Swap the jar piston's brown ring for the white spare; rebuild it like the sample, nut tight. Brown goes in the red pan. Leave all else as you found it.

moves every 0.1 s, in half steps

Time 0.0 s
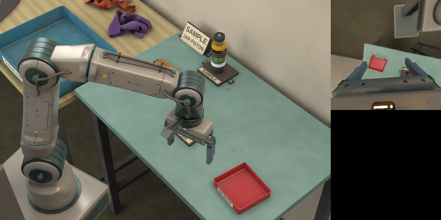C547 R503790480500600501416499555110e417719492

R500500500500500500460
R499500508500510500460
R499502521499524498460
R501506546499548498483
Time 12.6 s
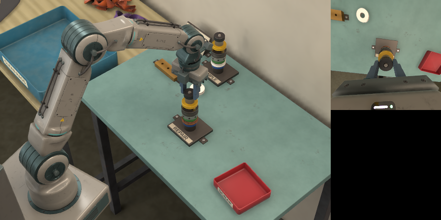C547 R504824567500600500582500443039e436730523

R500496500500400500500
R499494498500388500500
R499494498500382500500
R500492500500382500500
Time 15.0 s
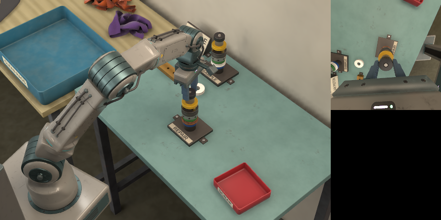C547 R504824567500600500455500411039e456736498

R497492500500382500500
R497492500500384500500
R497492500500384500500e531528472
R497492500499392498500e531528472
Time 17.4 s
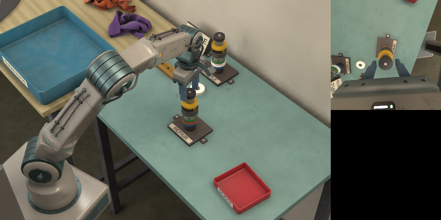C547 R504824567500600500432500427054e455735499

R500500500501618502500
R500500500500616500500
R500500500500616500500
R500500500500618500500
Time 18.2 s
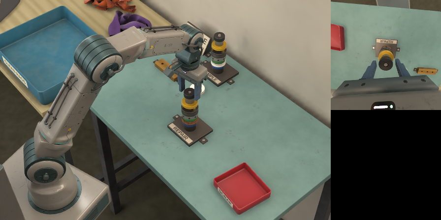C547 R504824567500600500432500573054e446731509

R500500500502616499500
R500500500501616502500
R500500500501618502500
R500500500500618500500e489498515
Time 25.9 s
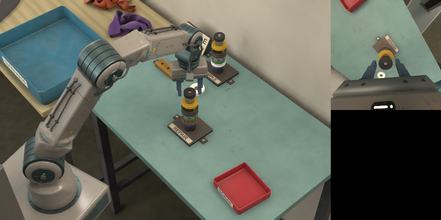C547 R504823567500600500400500500054e449732505

R500502500501618502500
R499502498500618500500
R500500500500618500500
R500500500500616500500
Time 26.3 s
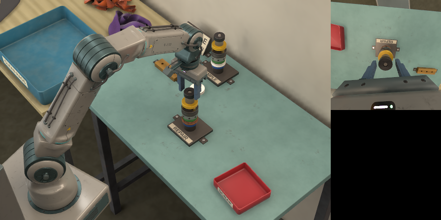C547 R504823567500600500432500573054e445731510

R500500500501618502500
R498500501502618499500
R500500500502618499500e487498513
R500500500500616500500
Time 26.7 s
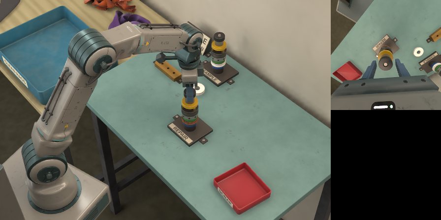C547 R504823567500600500507500600054e442730514

R502502499501618502500
R500500500500618500500
R500500500500618500500
R500500500500618500500
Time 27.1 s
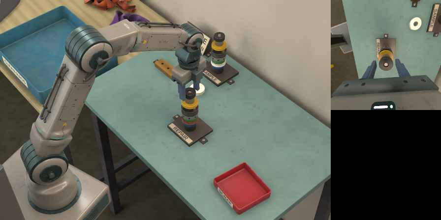C547 R504823567500600500578500563054e440730517

R500502500500618500500
R498500501500618500500
R500500500502616499500e492500512
R502500499502614499500
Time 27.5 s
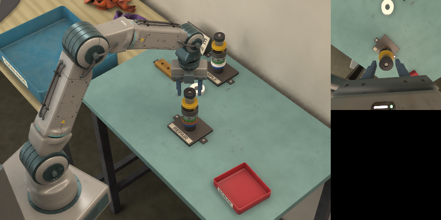C547 R504823567500600500599500486054e437730521

R502502499500602500500
R500500500500582500500
R498500501500548500500
R499500498500520500500
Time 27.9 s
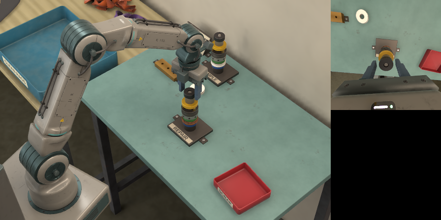C547 R504823567500600500577500436054e436730523

hold
R500500500500500500460
R500500500500498500460
R498500501500498500461
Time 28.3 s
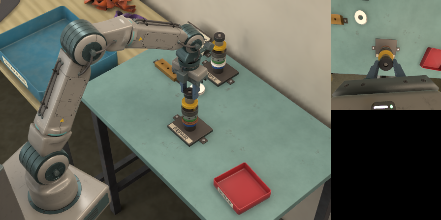C547 R504823566500600500574500433039e436730523

hold
R500498500500496500500
R500498500500472500500
R500496500500442500500
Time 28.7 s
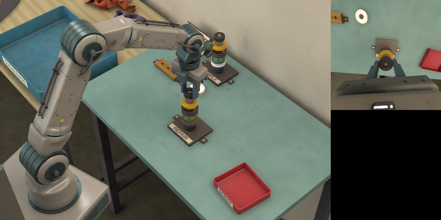C547 R504823566500600500579500438039e436730523

R500496500500414500500
R500494500500398500500
R498492501500390500500
R498492501500386500500e513498479
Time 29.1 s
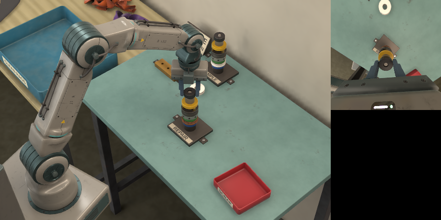C547 R504823566500600500600500500039e438730520

R498492501500386500500e515498477
R498492501500386500500
R498492501500388500500
R498492501500388500500
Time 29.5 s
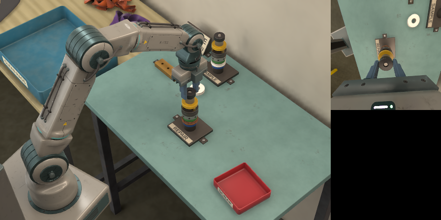C547 R504824567500600500577500564039e440729517

R498490501500386500500
R498490501500386500500
R498490501499386498500
R498490501499388498500e513502479
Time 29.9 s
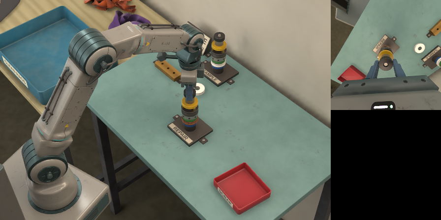C547 R504824567500600500499500600039e443730514

R498490501500388500500
R497490500500386500500
R497490500500386500500
R497490500500386500500
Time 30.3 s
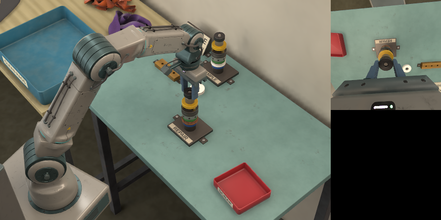C547 R504824567500600500435500576039e446731509

R497490500499388498500
R497490500499388498500e518508477
R497490500499388498500
R499490498499386498500
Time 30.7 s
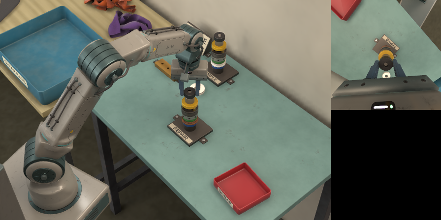C547 R504823567500600500400500499039e449732505

R499490498499386498500
R500490500499386498500
R500490500500388500500
R500490500500388500500e524514472
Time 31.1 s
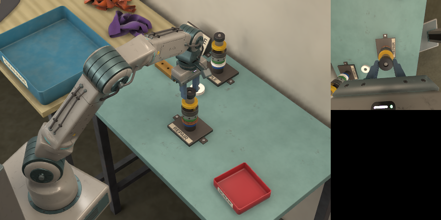C547 R504823567500600500431500428039e453734501

R500490500499388498500e527516470
R499498498499386498500
R499502498498386501500
R499500498498388501500
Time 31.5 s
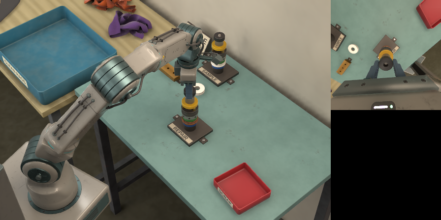C547 R504822567500600500503500400039e458738495

R502500499498388501500
R500498500500390500500
R500498500500402500500
R500500500499422498500e525524480
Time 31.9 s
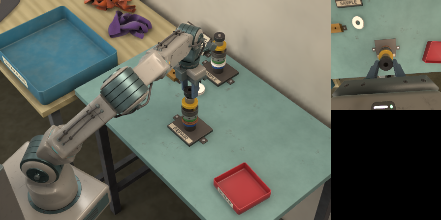C547 R504822567500600500570500429039e464742491

R500500500500454500500
R500500500500482500500
R499498498
hold
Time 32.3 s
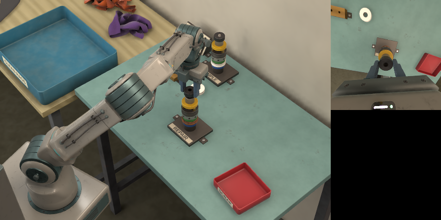C547 R504822567500600500583500445039e466745489

hold
hold
R500484500
R497470497500502500500
R484462484500510500500
